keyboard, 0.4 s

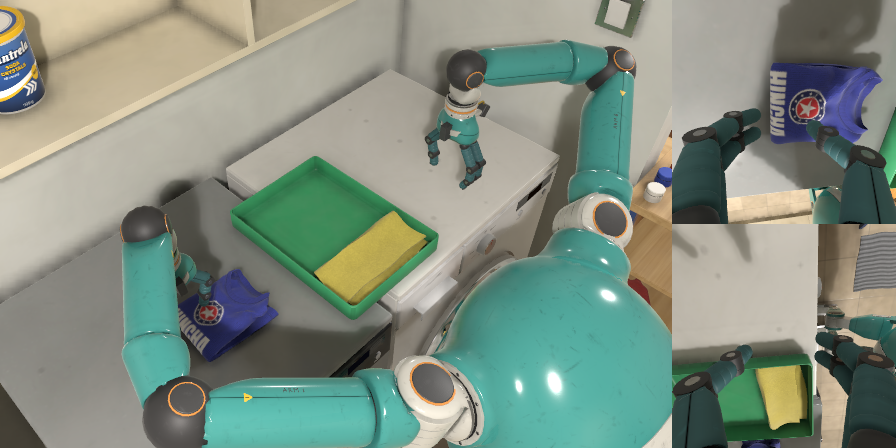R 228 865 982, 0 100 0, 68 0 -74, 70, tips 0 -44 146, 12 43 147, -12 43 147. L -273 921 670, 7 99 8, 74 -11 66, 50, tips 0 34 145, 12 -33 147, -12 -34 147. Base. Camera 1003, -1 72 69, 100 1 0

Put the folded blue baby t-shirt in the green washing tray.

L> a2 f10 s1 x1
